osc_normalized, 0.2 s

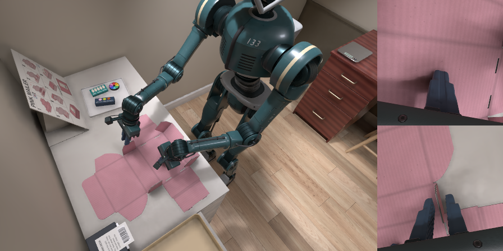R 599 -108 98, 32 -2 -95, -3 -100 1, 18. L 507 32 17, 20 -40 -90, -12 -92 38, 0. Base. Camera 737 460 977, -39 -44 -81, -79 61 5

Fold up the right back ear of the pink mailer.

[0.006, -0.008, 0.004, -0.017, -0.005, -0.014, 0.45, 0.000, 0.000, 0.000, 0.000, 0.000, 0.000, 1.00, 0.000, 0.000, 0.000]
